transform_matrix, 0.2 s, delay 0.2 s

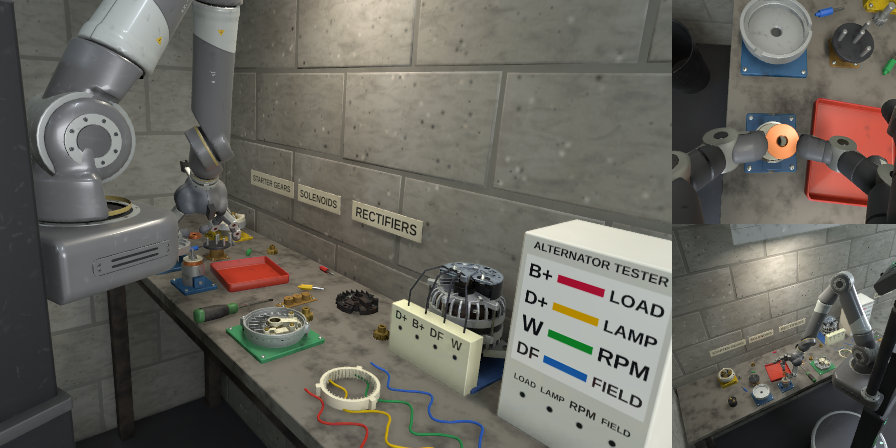R 458 223 134, 28 49 -82, 92 -38 9, 23, tips 0 -26 158, 30 96 176, 0 21 160, -30 95 176. Base. Camera -317 -646 472, 82 51 -26, 53 -84 5
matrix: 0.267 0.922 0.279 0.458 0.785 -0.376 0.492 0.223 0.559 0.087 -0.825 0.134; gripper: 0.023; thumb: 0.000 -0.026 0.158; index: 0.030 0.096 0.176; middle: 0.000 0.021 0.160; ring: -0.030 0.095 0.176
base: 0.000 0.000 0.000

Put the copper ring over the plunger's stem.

matrix: 0.275 0.923 0.268 0.454 0.786 -0.377 0.491 0.224 0.554 0.075 -0.829 0.120; gripper: 0.009; thumb: 0.000 -0.022 0.157; index: 0.030 0.103 0.172; middle: 0.000 0.018 0.159; ring: -0.030 0.103 0.172
